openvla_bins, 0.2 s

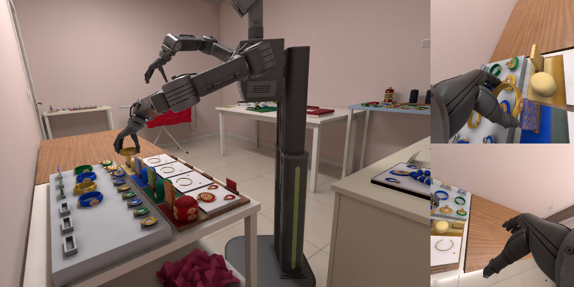R -297 -318 1217, 5 96 27, -100 4 3, 81, tips 13 -10 103, 18 89 104, 3 90 105, -11 90 102, -24 88 86. L -368 30 1026, 5 96 26, 98 0 -18, 69, tips 12 2 105, 18 -79 106, 3 -80 105, -11 -75 102, -23 -75 92. Base. Camera 378, -5 -96 -27

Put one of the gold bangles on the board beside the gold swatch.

128 128 128 128 128 128 255 128 128 128 128 128 128 128 128 128 128 128 128 128 128 128 126 120 163 127 129 128 173 128 128 128 128 128 128 128 128 128 128 128 128 128 128 128 128 128 128
